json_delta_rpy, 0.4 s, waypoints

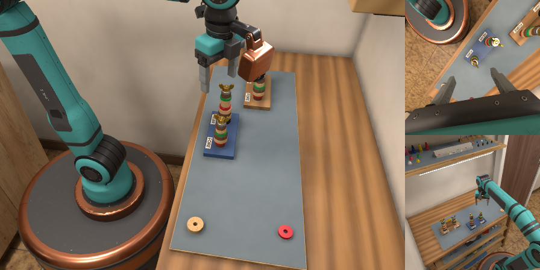R 459 -59 248, 0 0 -100, 64 77 0, 80. Camera 496 -712 712, -8 70 -71, 99 12 0

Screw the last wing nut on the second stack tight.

{"arm": {"position": {"x": -56.0, "y": 7.0, "z": 27.2}, "rotation": {"roll": 0.0, "pitch": 0.0, "yaw": 0.3}}}
